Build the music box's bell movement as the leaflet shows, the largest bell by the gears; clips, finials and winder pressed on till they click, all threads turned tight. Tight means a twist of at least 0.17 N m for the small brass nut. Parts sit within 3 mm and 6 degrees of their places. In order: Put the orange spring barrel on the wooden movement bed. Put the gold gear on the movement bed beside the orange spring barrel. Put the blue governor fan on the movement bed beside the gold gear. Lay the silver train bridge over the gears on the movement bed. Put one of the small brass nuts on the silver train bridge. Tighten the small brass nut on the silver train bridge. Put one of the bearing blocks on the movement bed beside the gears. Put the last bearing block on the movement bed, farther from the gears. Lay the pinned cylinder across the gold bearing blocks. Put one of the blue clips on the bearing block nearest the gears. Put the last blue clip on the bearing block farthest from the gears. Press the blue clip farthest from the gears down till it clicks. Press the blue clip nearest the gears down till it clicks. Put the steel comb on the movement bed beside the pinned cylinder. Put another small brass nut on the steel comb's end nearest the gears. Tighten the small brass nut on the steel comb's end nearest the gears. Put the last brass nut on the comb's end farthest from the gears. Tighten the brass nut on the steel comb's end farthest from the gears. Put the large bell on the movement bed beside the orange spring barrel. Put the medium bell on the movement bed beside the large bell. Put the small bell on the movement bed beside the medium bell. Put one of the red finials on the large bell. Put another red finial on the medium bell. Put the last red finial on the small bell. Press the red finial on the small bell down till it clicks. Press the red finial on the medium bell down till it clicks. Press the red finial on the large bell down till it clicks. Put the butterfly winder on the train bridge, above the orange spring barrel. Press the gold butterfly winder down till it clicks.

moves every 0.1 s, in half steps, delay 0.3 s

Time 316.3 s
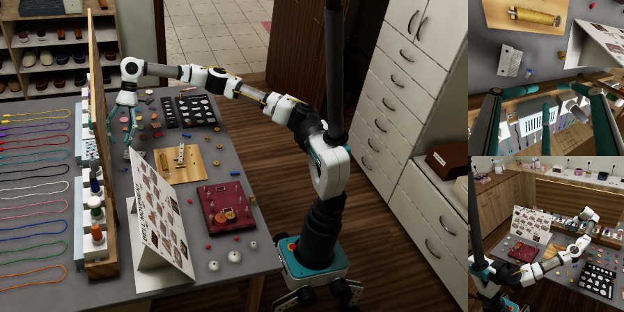C542 R404765559488587452479450416046t500475699i528516700m474515700e497726618

Rt500510497
Rt500509497
Rt500509496m496502500
Rt500509496
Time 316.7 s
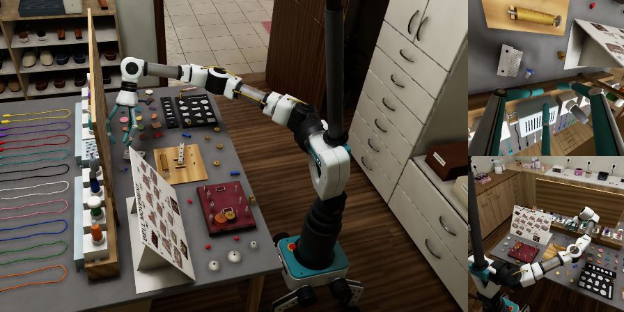C542 R404765559488587452479450416038t500487696i528516700m473515700e497726618

Rt500509496
Rt500509496
Rt500509496
R507496501t500509495m497502500
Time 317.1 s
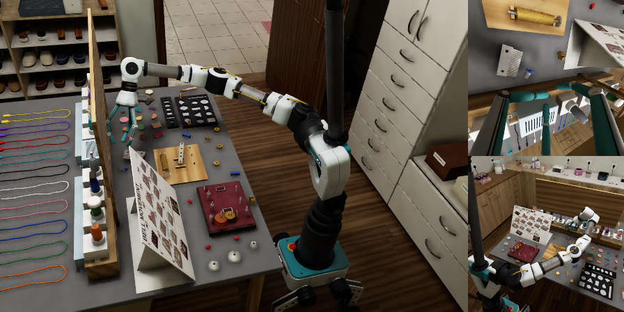C542 R404765559488586451479450416031t500501691i528516700m473516700e497726618

R514502503t500509495
R517514504t500508495
R516530502t500508495
R508550499t500508495e502522510
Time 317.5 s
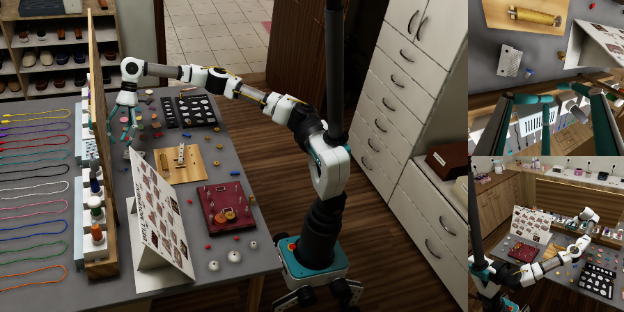C542 R404765559488586451479450416039t500513685i528516700m472516700e497726618

R504568498t500508494
R501578497t500508494
R499580498t500508494
R497574497t500507494
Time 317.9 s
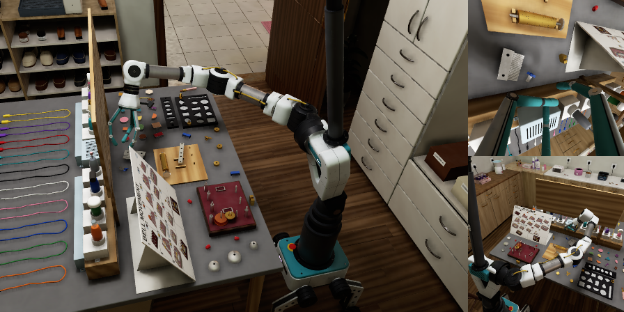C542 R406768560488587451480450416047t500522679i528516700m470518700e498729622

R497568497t500507494
R497558497t500507493
R497550497t500506494
R498536496t500506495
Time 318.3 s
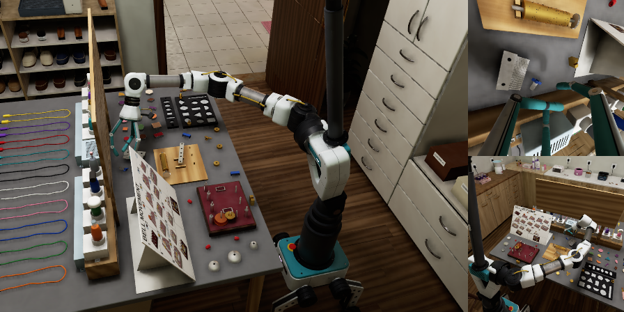C542 R406784560489587451480450416055t500534671i528516700m470518700e499734623

Rt500505496
Rt500505497
Rt500505497
Rt500505497
